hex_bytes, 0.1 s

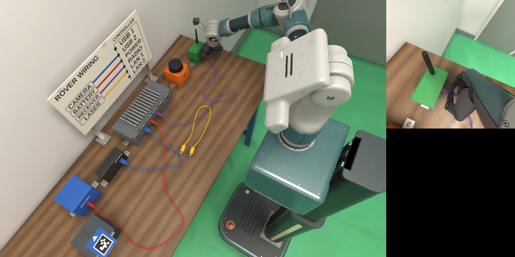R -38 950 919, -46 87 -14, 50 39 77, 0, tips 17 36 106, 19 56 108, 7 45 63, -10 43 56, -22 42 51. Base. Camera 1804, -9 88 47, 99 11 0

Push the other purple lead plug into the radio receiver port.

80B7F7806800800800FFF800800800800800800800800800800800800800800800800800800
